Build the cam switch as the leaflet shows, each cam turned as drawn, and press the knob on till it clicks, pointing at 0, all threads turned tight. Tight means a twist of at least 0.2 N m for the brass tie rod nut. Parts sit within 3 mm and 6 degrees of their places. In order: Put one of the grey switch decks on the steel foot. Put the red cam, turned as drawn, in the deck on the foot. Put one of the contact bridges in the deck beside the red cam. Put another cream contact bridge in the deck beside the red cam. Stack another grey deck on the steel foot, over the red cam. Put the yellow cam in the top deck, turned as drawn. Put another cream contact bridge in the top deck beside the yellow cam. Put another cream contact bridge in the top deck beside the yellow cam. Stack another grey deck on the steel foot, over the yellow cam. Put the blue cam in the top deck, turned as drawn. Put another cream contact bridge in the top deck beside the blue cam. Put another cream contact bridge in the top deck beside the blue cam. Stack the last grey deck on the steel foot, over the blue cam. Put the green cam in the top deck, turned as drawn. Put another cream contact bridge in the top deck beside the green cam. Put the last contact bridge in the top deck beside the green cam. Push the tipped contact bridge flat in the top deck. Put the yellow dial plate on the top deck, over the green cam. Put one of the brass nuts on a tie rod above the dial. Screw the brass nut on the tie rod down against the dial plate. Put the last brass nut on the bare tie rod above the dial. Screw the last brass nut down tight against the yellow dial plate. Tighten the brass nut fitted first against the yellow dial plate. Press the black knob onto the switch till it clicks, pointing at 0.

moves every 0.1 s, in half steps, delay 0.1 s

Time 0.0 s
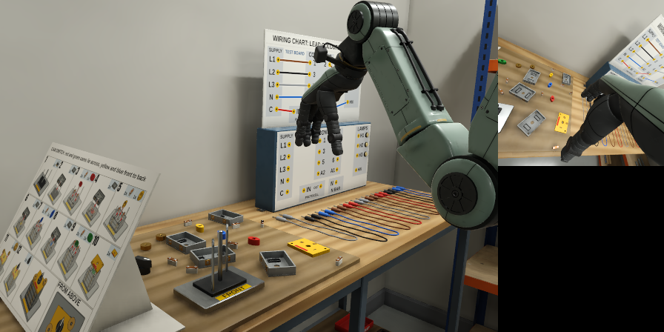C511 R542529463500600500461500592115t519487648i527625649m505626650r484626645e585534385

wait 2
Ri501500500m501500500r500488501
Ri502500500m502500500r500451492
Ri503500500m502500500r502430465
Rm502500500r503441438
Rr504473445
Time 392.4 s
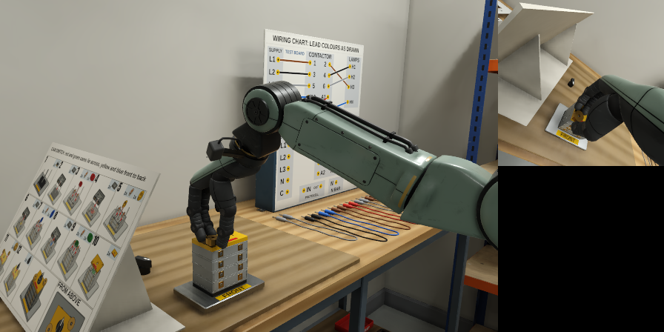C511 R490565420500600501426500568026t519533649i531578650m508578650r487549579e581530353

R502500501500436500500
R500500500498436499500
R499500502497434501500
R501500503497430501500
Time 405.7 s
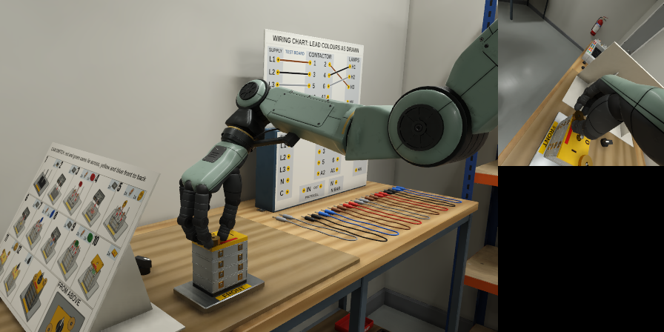C511 R489565421500600501432500427020t519537649i531576650m508576650r487549579e564510382

R500498500498486499500i499494498r500500496
R501498498500524500500i499494498m500493497r500500497
R501498498500550500500t500513496i499493498m500494498r500500497
R501498498500564500500t501513496r500501497
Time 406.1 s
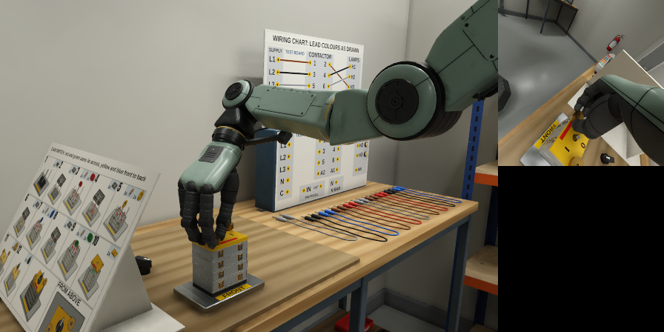C511 R489565421500600500438500422016t519539648i531574649m508574649r487549574e563509383

R501498498500574500500r500501497
R500498500502580501500
R500498500502580501500t503513496r500501497
R501498498502578501500
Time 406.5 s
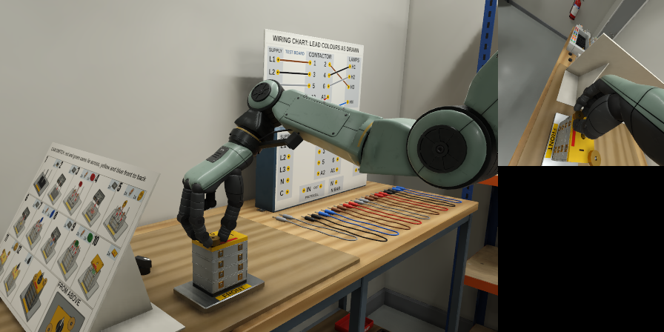C511 R490565421500600500405500467015t519539648i531574649m508574649r487550570e574522370

R498498499500574500500
R498498499500572500500r500501499
R498498499502570501500
R498498499502568501500
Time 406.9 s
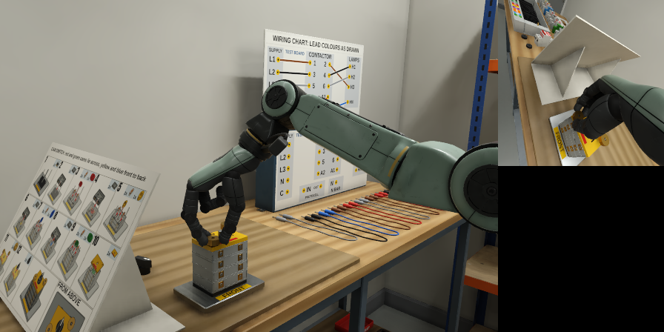C511 R490565420500600500401501516016t519539648i531574649m508573649r486551568e579527361

R500498500502566501500
R500498500500566500500
R497498501500566500500
R497498501500564500500
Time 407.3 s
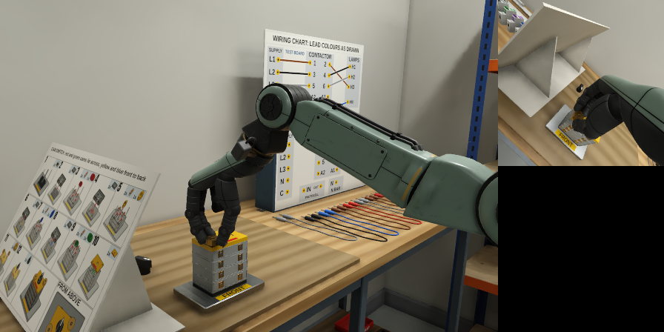C511 R490565420500600500422500562016t519539648i531574649m508573649r486551568e581530353

R500498500501564498500
R499498502501568498500
R499498502501570498500
R499498502500572500500
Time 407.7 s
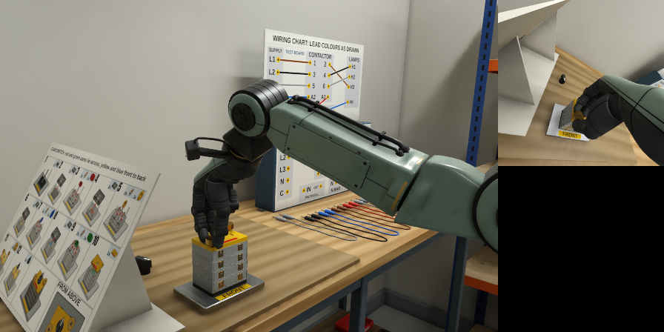C511 R489565420500600500461500592016t519539648i531573649m508573649r486551568e577529350

R499498502500576500500
R499498502501580498500
R499498502499582497500
R499498502498582499500
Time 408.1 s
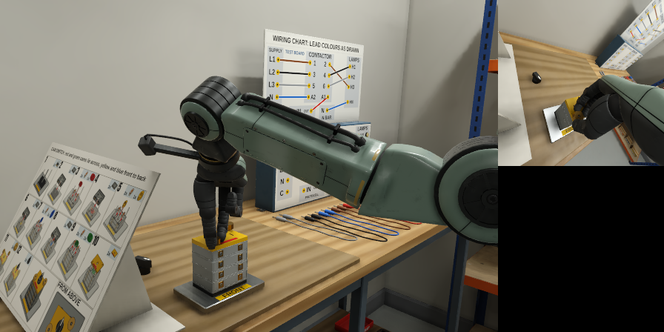C511 R489565420499600501517499598016t519539648i531573649m508573649r486551568e565524352

R499498502498578499500
R501498503498570499500t502511497i499496499m500496498
R501498503499552497500t501504499i499498499m500498499
R501498503499536497500t501500500i500501500m500501500
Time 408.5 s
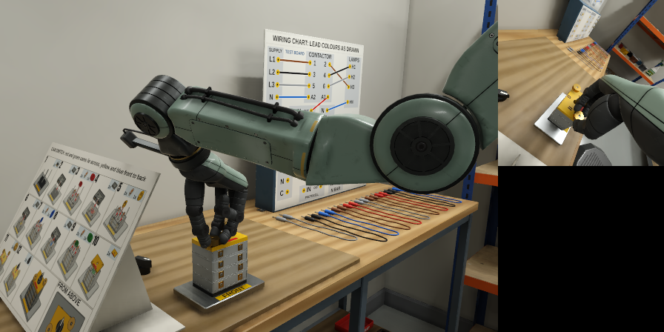C511 R489565420499600501568500573016t518539648i531573649m507573649r486551568e550512358

R502498501498518499500t501499500
Ri500501500
R503500499t501500500i500502500m500501500
Rt500499500i500503500m500502500
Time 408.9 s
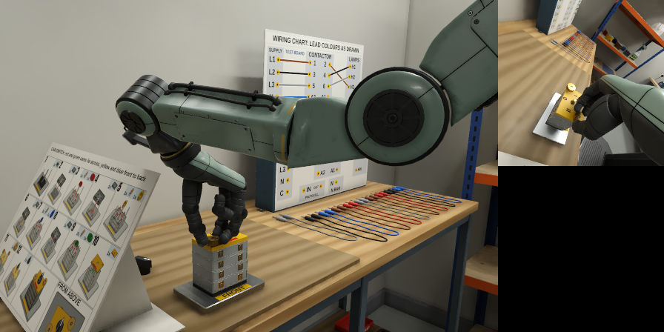C511 R489565420500600502579499561019t518536648i531574649m507575650r486551568e545507360

R502500501498500499500t500499500
Rt500499499i500501500
R501500498498494499500t500499499
R501500498500480500500
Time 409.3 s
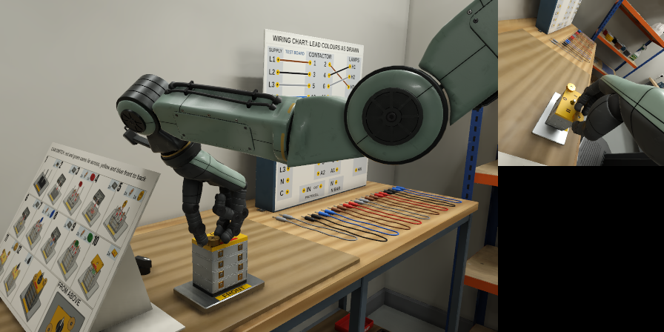C511 R489565420500600501579500561023t518535648i531577649m507577650r486551568e545508361

R501502498500462500500m500501500r500499501
R501502498500440500500t501500501i500501500r500498506
R500500500500426500500r500497508
R503500499500420500500t501499501m501501500r500498508
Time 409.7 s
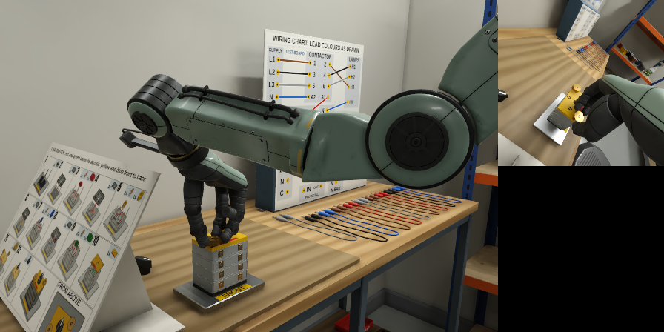C511 R489565420500600500553500585024t519534648i531577649m507578650r487550571e556518355

R503500499500418500500r500499506
R502500501501420503500
R502500501501424503500i500501500
R502500501500428500500r500500501
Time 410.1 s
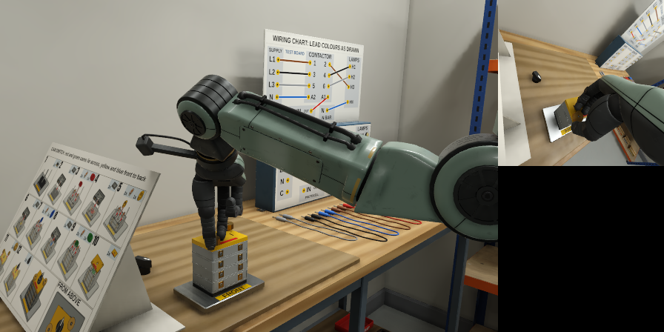C511 R489565420500600500502500600026t519534649i531578649m508578650r487548579e568526351

R502500501500432500500
R500502500499432502500
R500502500499434502500
R501500503499436502500
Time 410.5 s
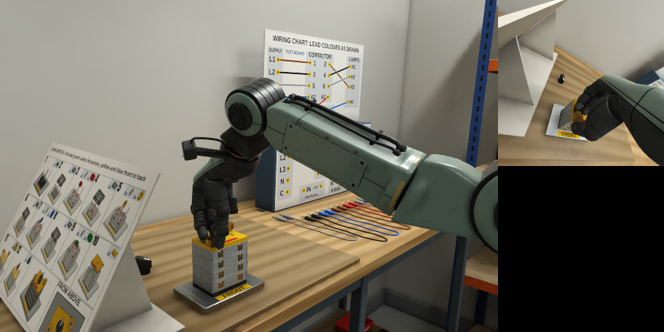C511 R489565420501600501451500587026t519534649i531579649m508578650r487548579e578530351

R502500501497436501500
R502500501497436501500
R499500502499436502500
R499502502499436502500
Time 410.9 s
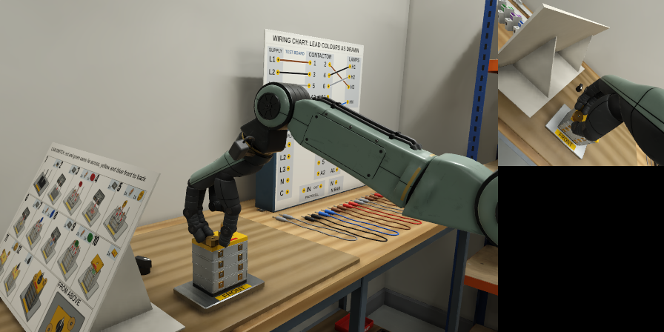C511 R490565420500600501412500548026t519534649i531579649m508578650r487548580e581530356

R501500503498432499500
R501500503498430499500
R499500502498428499500
R500500500498426499500
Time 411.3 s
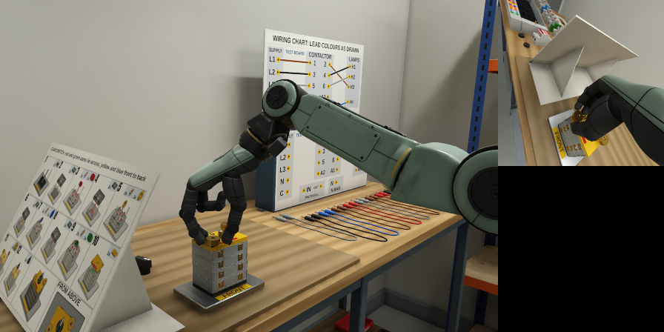C511 R490565420500600501400500505026t519534649i531579649m508578650r487548580e578526363

R499498502498422499500t500501500i500501500
R501498503498422499500t500504500i500498500m500496500
R499498502498422499500t500505500i500497500
R500500500498426499500
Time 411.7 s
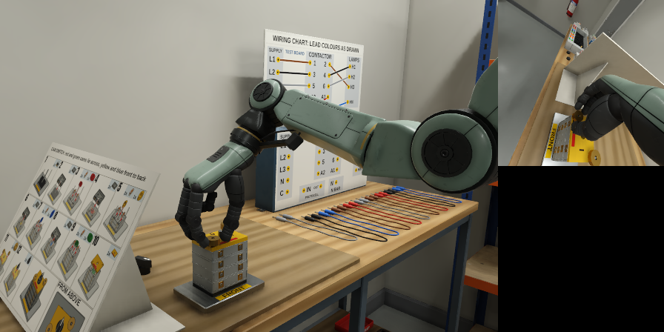C511 R490565421500600501414500449025t519535649i531579649m508578650r487548580e570517376

R500498500498432499500i500497500m499500500
R500498500498448499500t500503499i499500500m500498499
R501498498501486498500t501509497i499498499m500495498r500501497
R501498498501524498500t501513496i499496499m500493498r500500496
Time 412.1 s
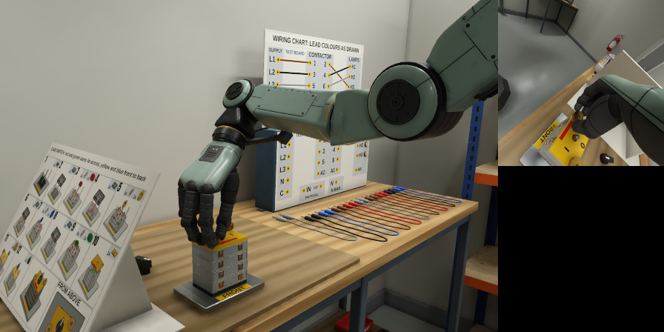C511 R489565421500600500449500414020t520537649i531576650m508575650r487548579e559503386

R503500499500550500500t500510497i500497499m500495498
R503500499500566500500t501511497i500497499m500495498r500500497
R501500498500576500500t502512497i499496499m500494498r500500497
R501500498499580502500r500500497
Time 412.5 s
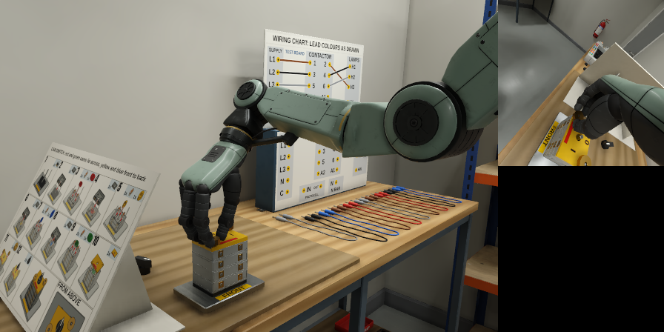C511 R490565421501600500420501440017t518539648i531575649m508575649r487548575e569515377

R501498498501580503500r500501497
R499500497502580501500m499493497r500501497
R499500497502578501500r500501497
R498500499502574501500
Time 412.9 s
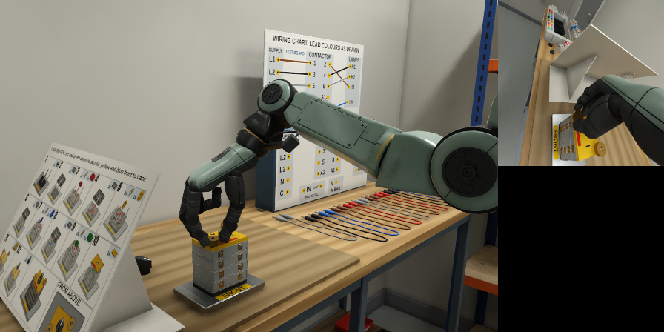C511 R490565420500600500400500496016t518540648i531575649m508574649r487549571e578526364

R498500499502570501500r500501498
R498498499502570501500
R497498501502568501500
R497500501502566501500t504512497m500495498r500502499
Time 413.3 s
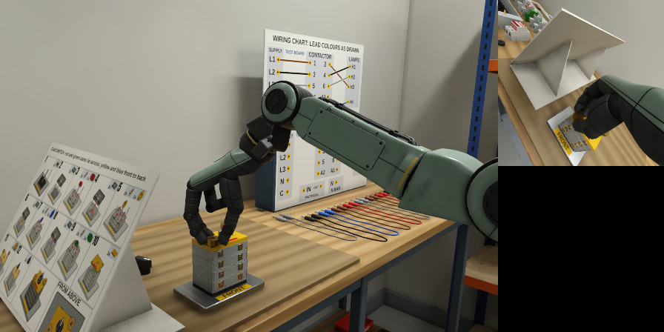C511 R490565420500600500411500547016t518540648i531575649m508574649r486550569e581530355

R497500501502566501500
R499498502502566501500
R499498502500568500500
R497500501500568500500
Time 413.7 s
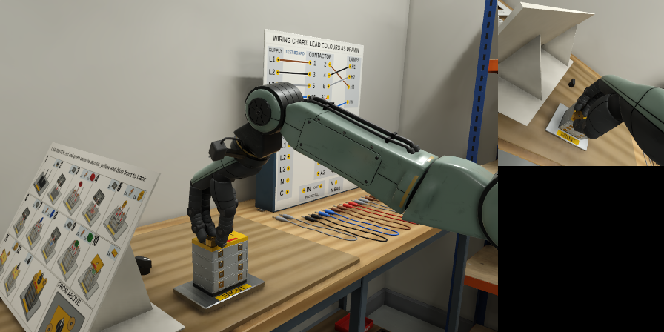C511 R490565420500600500439500579016t517540648i531575649m508573649r486552568e580530351

R496500500503570499500t505512496i499494498
R494498499501574498500
R493498501500576500500t508512496m500499499
R493498501500578500500
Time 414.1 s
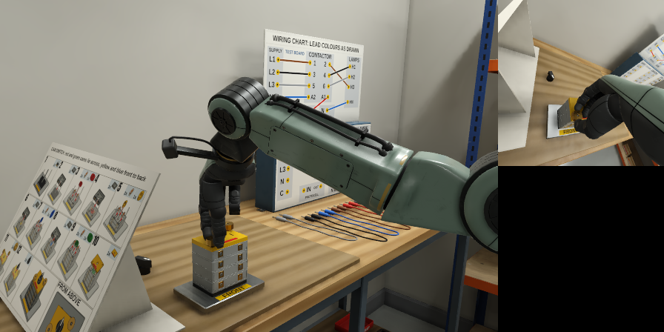C511 R490565420500600500488500599014t515541647i531576649m508571648r486552568e572527351

R495498502501582498500
R494498504501584498500t511512497m500499500
R494498504500580500500
R495498504500572500500t510509498
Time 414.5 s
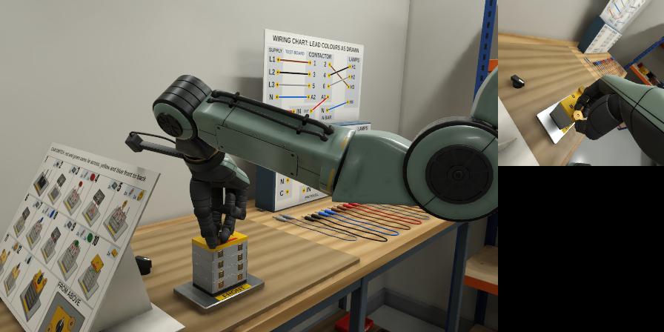C511 R490565420500600500546500589014t514540647i531575649m508571648r486552568e557519355

R497498505501554498500t503504499i499498499m500499499
R500498504499536497500t495501499i500501500m500498499
R501498503498518499500t496501499m500498499
Rt498501499m500499499
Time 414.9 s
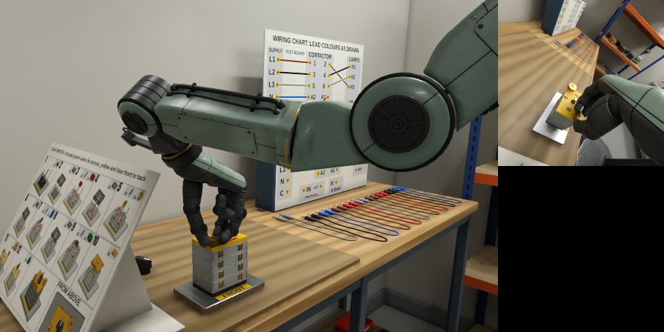C511 R489565420500600501579499561018t515538648i531576649m508574649r486552568e545507361

Rt500500499i500502500m500500499
hold
Ri500501500
R500490500t500501500i500499500
R500480500i500498500
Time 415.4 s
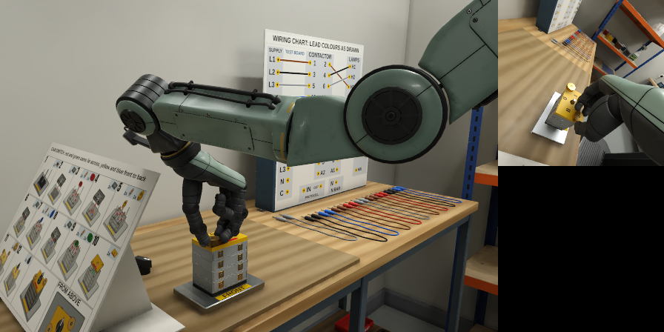C511 R489565420500600500579500561020t514537647i531578649m508574648r486552568e545507361

R500476500t501500501i500499500m500501500r500499501
R503478499t503497501i500501500m500503501r500498505
R501486498t504497502i500502501m500504502r500497508
R500496500t504497501r500497508
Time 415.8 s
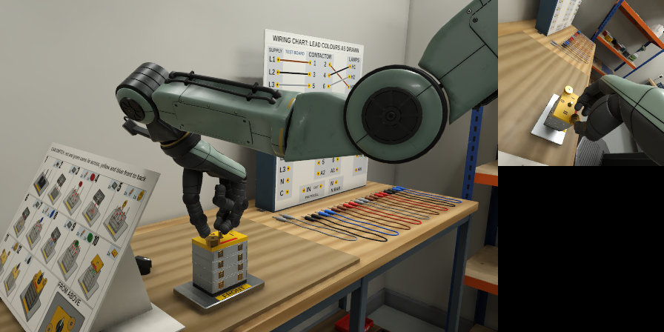C511 R489560420500600500579500561020t515537647i531577649m508575648r487551569e545507361

Rr500499506
Rm501501500r500500504
hold
Rt500496501i499506501m500497498
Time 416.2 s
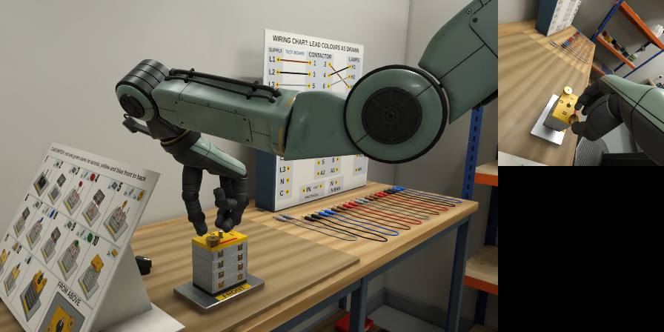C511 R489560420500600500579500561025t519534649i531578650m508578650r487549578e545507361

Rt500482503i497521503m498484485
Rt500466502i494535502m498475465
Rt501461498i492537497m500479449
Rt501470496i493525495m501491459
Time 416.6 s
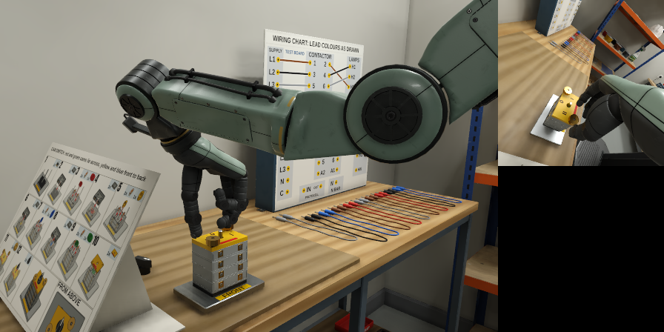C511 R489560420500600500579500561054t519509652i527607653m506556623r487549579e545507361

Ri495512496m501499481
Rm501500494
Rm500501497
Rt500505501i499494501
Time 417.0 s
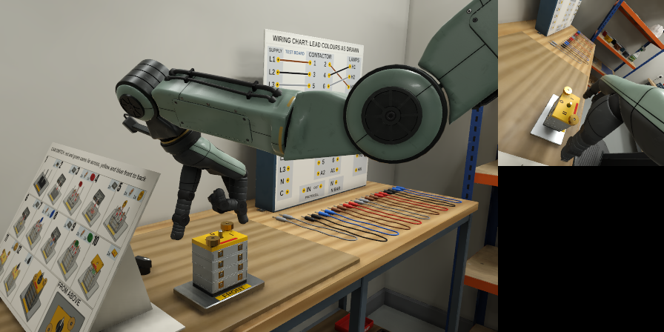C511 R489560420500600500579500561082t520487647i520625648m508552592r487549579e545507361

R500494500500496500500t500509502i499489502
R500486500500490500500t500511501i500487501
R500484500502480501500t500511500i500488500
R502488501502472501500t500510500i500490500
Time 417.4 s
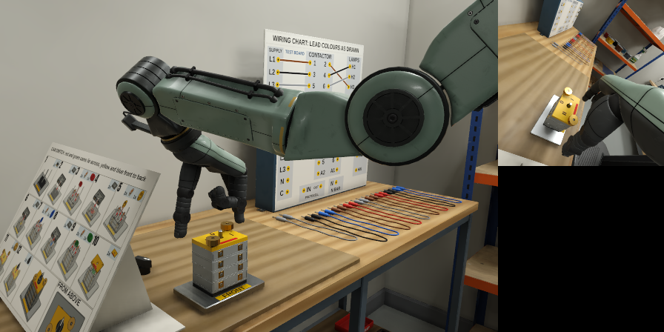C511 R489558420500600500576500565066t520497649i520612650m507553590r487549579e547509360

R502494501500468500500t500510500i500490498
R500498500500464500500t500509499i500490492
R500500500500464500500t500510494i501490487
R500502500500464500500t501510487i502491484
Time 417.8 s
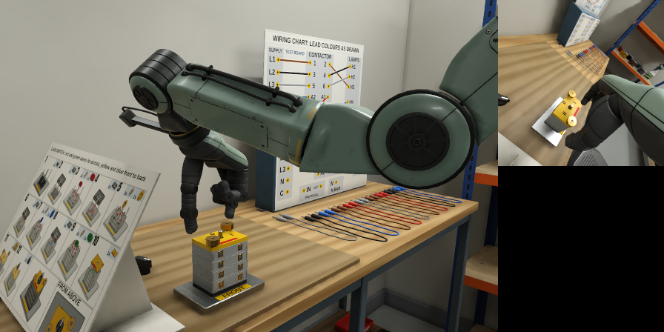C511 R489556420500600500560500580049t520508649i520599647m507553590r487549579e551514357

R500502500500464500500t501510483i502491489
R502504501500464500500t502508485i502491494
R502504501502464501500t501508492i501491499
R500504500502464501500t501509497i501494500
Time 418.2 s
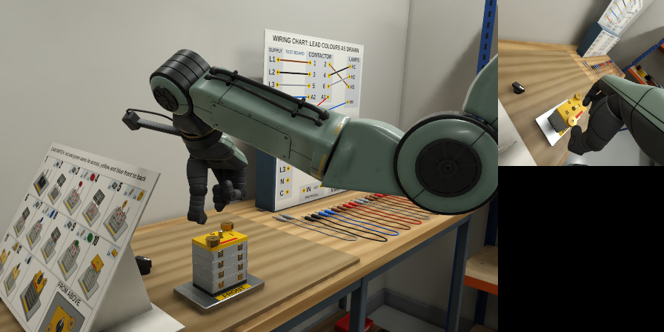C511 R489557420500600500535500594029t522522632i522587631m507553590r487549579e558519354

R500504500500464500500t499500501i500499500
R500502500500464500500t500500499i500497498m500500498r500500499
R499502502499464502500t500496500i500499500m501500500r500500501
R502504501499464502500t501501499i500499500
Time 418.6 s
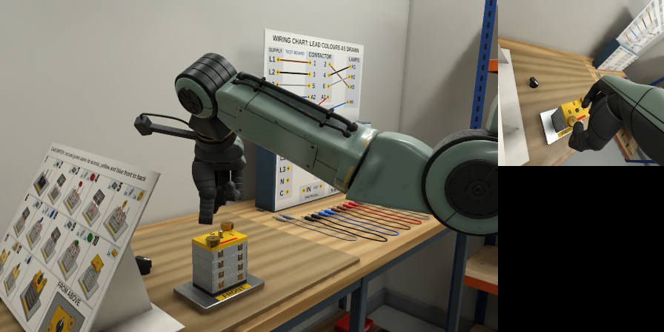C511 R489558420500600501508499600022t522526629i523581630m507553590r487549579e565524352

R502502501502464501500t500505500m500500501
R500502500502464501500t500505500
R499504502499464502500t500505500
R499504502499464502500t500502499i500497499m500500499r500500499
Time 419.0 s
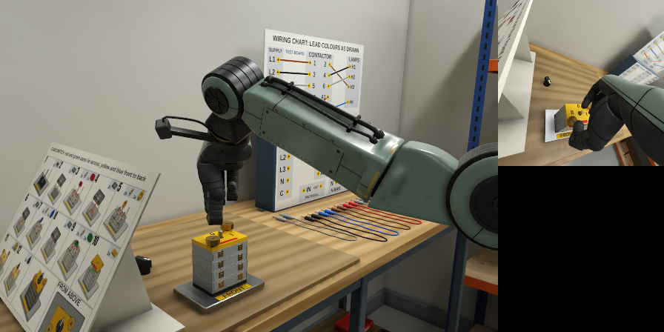C511 R489558421500600501480499598018t522529629i523580630m508553590r487549580e571527351

R502502501500464500500t500499500i500501500m500499500r500499500
R500504500500464500500t500499500i500499500
R500504500500464500500t500501500i500501500
R500504500500462500500
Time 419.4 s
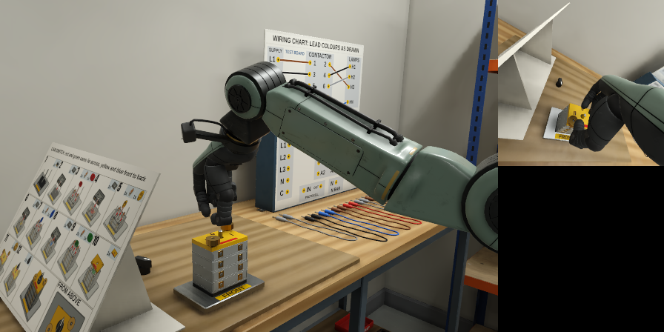C511 R489559421500600501454499589017t522530629i523580630m508552590r487548580e576529352

R502502501499464502500t500501500i500501500m500501500
R500502500499464502500
R499504502500464500500
R499504502500464500500
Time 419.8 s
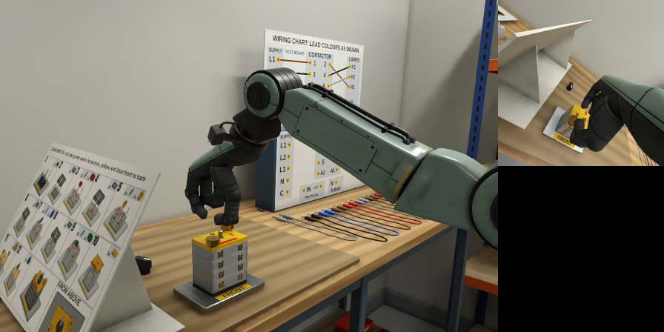C511 R489560421500600501431499572016t522532628i523581630m508553590r487548580e579530353

R499502502499464502500
R502502501500464500500
R502504501500464500500
R500504500498464499500
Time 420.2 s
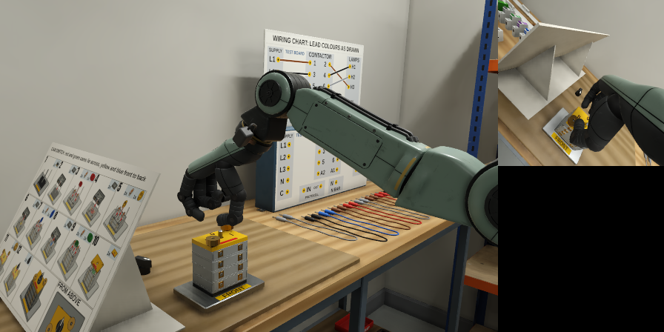C511 R489560421500600501414499550016t522532628i523581630m508553590r487548580e580529356

R500502500498464499500
R499502502500464500500
R500506500499464502500
R502506501499464502500
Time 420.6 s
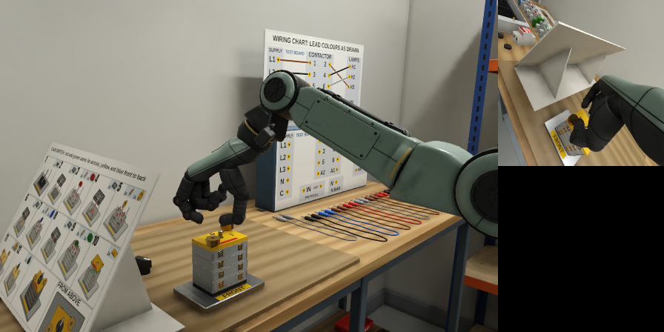C511 R489561421500600501403500524016t522532628i523581630m508553590r487548580e579527361

R502508501500464500500
R500510500500468500500
R499514502498476499500
R500516500498484499500
